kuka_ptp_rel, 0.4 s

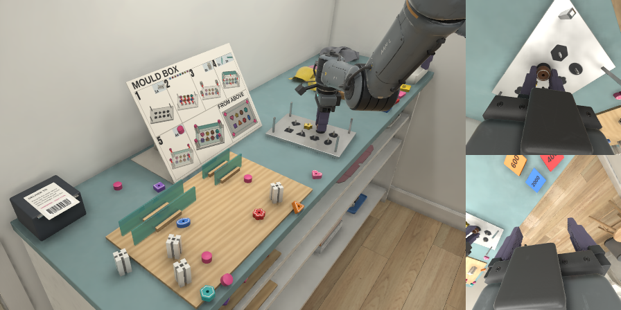R joints 36 -4 -7 66 3 -102 5, 619 -169 197, 0 0 -100, 0 -100 0, 94. L joints 27 -2 -10 54 -19 -81 -76, 565 155 37, 0 0 -100, -97 24 0, 28. Torso joints 652. Base. Camera -431 673 655, 81 -18 -57, -21 -98 1

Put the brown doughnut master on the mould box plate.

L: PTP_REL {A1 0.49, A2 0.13, A3 -0.64, A4 -2.17, A5 0.42, A6 1.79, A7 -0.02}
L: GRIP(0.0)
